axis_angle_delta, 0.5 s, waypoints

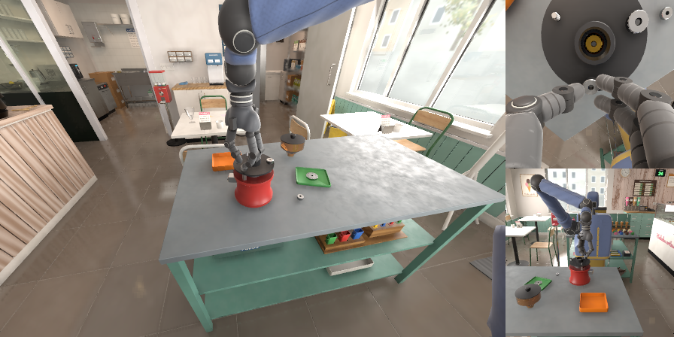R 621 -41 1041, 0 0 -100, -64 -77 -1, 13, tips 0 -18 176, 15 17 178, -15 17 178. Camera 142 -14 1336, 82 -10 -57, -12 -99 0

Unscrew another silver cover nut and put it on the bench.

position: 0.1 -0.2 -0.9; rotation: 0.01 0.00 -1.00 37.4; gripper: 2.2; thumb: 0.0 -0.5 0.0; index: 0.0 0.4 0.0; middle: 0.0 0.4 0.0
